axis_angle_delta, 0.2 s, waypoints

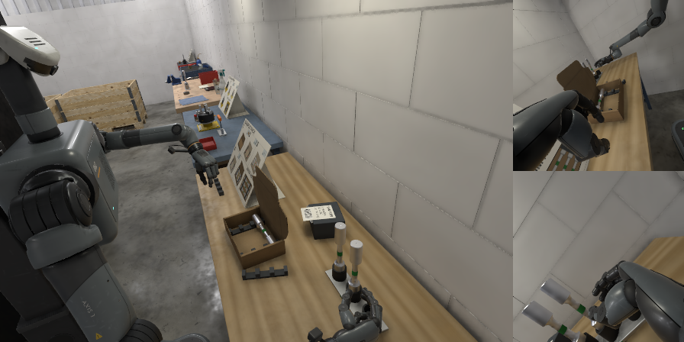R 610 -399 925, 56 83 -1, 83 -56 -1, 18, tips 17 29 124, 25 64 125, 6 64 125, -13 41 66. L 420 263 982, -5 -21 -98, -44 88 -17, 17, tips 16 -24 123, 26 -70 125, 6 -44 75, -13 -40 66. Base. Camera 273 -745 1548, 30 83 -48, 91 -40 -13

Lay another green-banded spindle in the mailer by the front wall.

right position: 1.0 1.3 0.1; rotation: -0.61 -0.15 -0.77 0.3; gripper: 1.7; thumb: 0.0 0.0 0.0; index: 0.0 -0.1 -0.1; middle: 0.0 0.0 0.0; ring: 0.0 0.0 0.0
left position: 0.0 0.0 0.0; rotation: 0.75 -0.43 -0.50 0.7; gripper: 1.6; thumb: 0.0 0.0 0.0; index: 0.0 0.0 0.0; middle: 0.0 0.0 0.0; ring: 0.0 0.0 0.0
base: 0.0 0.0 0.0
